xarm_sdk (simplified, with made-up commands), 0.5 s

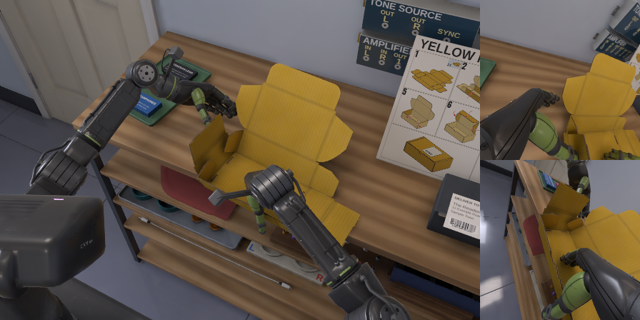R 491 -43 800, -3 -3 -100, 79 62 -5, 96, tips 15 -9 123, 21 105 125, 4 105 125, -13 107 122, -28 104 102. L 659 133 861, -20 -82 -53, -94 1 34, 96, tips 15 12 123, 21 -106 124, 4 -107 125, -12 -107 122, -28 -104 102. Base. Camera -51 -345 1704, 55 34 -76, 47 -88 -6
right.set_servo_cartesian([491.1, -42.8, 800.0, -177.3, 0.4, 128.2])
right.set_gripper_position(850)
right.move_thumb(15.5, -8.7, 123.4)
right.move_index(21.3, 104.9, 124.5)
right.move_middle(4.2, 104.9, 125.4)
right.move_ring(-12.5, 107.0, 121.6)
right.move_little(-28.1, 104.4, 102.2)
left.set_servo_cartesian([659.3, 133.0, 861.1, 147.5, -51.1, -64.3])
left.set_gripper_position(850)
left.move_thumb(15.3, 12.2, 122.5)
left.move_index(20.7, -106.0, 124.1)
left.move_middle(4.1, -106.5, 125.1)
left.move_ring(-12.4, -106.6, 121.6)
left.move_little(-28.1, -104.1, 102.2)
base.move(0.0, 0.0, 0.0)

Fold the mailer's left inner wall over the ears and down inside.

right.set_servo_cartesian([488.5, -42.9, 792.1, -175.3, 0.0, 128.6])
right.move_thumb(15.2, -13.1, 122.4)
right.move_index(21.4, 105.4, 124.5)
right.move_middle(6.2, 107.2, 126.4)
right.move_ring(-12.6, 106.7, 121.6)
right.move_little(-28.2, 104.3, 102.2)
left.set_servo_cartesian([660.1, 130.4, 860.9, 146.2, -50.9, -63.2])
left.move_thumb(17.1, 7.2, 123.5)
left.move_index(20.6, -105.7, 123.8)
left.move_middle(4.1, -106.6, 125.1)
left.move_ring(-12.9, -106.3, 121.2)
base.move(0.1, 0.0, 0.0)
